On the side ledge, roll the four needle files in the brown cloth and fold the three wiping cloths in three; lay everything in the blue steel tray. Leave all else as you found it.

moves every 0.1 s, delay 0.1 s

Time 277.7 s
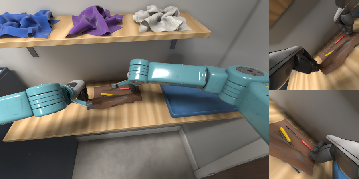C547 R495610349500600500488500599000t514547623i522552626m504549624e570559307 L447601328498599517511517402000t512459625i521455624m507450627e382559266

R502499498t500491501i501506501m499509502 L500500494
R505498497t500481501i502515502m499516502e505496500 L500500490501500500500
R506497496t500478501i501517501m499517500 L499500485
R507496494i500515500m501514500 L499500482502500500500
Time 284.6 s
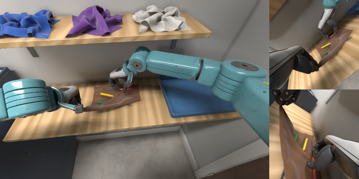C547 R479610351500600500413501550034t515523624i521572625m504572625e565556308 L445597314500600500512500401000t512458625i521455624m507450627e379556264

R496507503501491500500t501511498i500493498m500497499
R498505501t500501500i500499500m500499500
R499501501500499501500t500504499i500496499m500497499
R500500500t499496501i500502501m500500501
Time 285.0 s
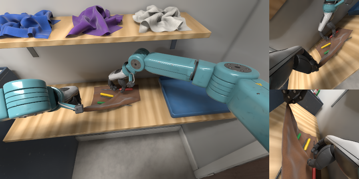C547 R478613353500600500408500540027t516527624i521568625m504570625e562557308 L445598314500600500512500401000t512458625i521455624m507450627e379556264

R500500500500500500500
hold
hold
Rt500499500m500500499
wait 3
R500502500
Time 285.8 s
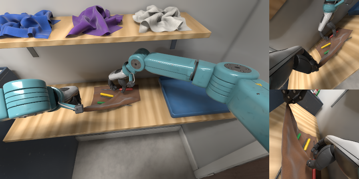C547 R478613353500600500408500540031t515524624i521570625m504570625e562557308 L445598314500600500512500401000t512458625i521455624m507450627e379556264

R500504500
R500507500
R500508500
R500509499
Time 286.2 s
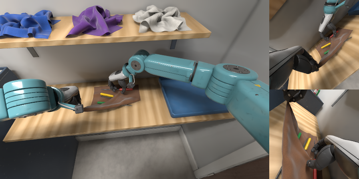C547 R478615353500600500408500540031t515524624i521570625m504570625e561558308 L445598314500600500512500401000t512458625i521455624m507450627e379556264

R501508500
R501506500
R500504500
R500503500
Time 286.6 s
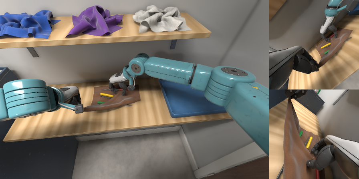C547 R478618352500600500408500540031t515524624i521570625m504570625e561560307 L445598314500600500512500401000t512458625i521455624m507450627e379556264

hold
hold
hold
hold
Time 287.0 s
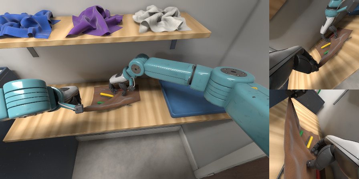C547 R478619353500600500408500540031t515524624i521570625m504570625e561560307 L445598314500600500512500401000t512458625i521455624m507450627e379556264

Rt500501500i500498500m500499500
R500500499t500505500i500495500m500496500
Ri500495500
Ri500495500m500496500
Rt500504500i500495500m500496500
Rt500504500i500495500m500496500
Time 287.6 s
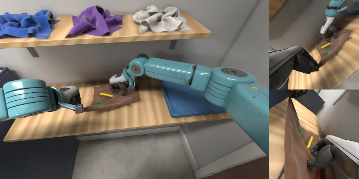C547 R478619352500600500408500540022t515528624i521565625m504566625e561560307 L445598314500600500512500401000t512458625i521455624m507450627e379556264

Rt500504500i500495500m500496500
Rt500504500i500494500m500496500
Rt500504500i500494500m500496500
Rt500504500i500494500m500496500
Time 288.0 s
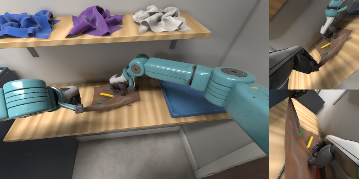C547 R478619352500600500408500540013t515532624i521559626m504562625e561560307 L445598314500600500512500401000t512458625i521455624m507450627e379556264

Rt500504500i500494500m500496500
Rt500504500i500494499m500496500
Rt500504500i500493498m500496500
Rt500505500m500496500
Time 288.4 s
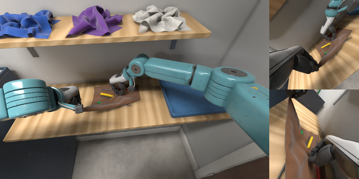C547 R478619352500600500408500540002t515537624i521552626m504557625e561560307 L445598314500600500512500401000t512458625i521455624m507450627e379556264

Rt500505500m500496500
Rt500507500m500495500
R500499500t500503499i499499500m500495500
R501498499500501500500m500495500
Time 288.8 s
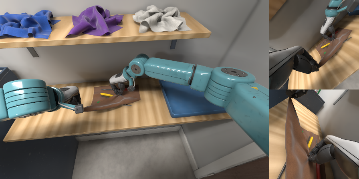C547 R478619352500600500408500540000t515538626i522551625m504552625e561560307 L445598314500600500512500401000t512458625i521455624m507450627e379556264

R503495498500503500500t501507498i499497499m500499500
R504493497500505500500t502518494i499490496m500497498
R505492497500506500500t503527490i498484493m500494496
R505491497500506500500t503530487i498481491m500492495
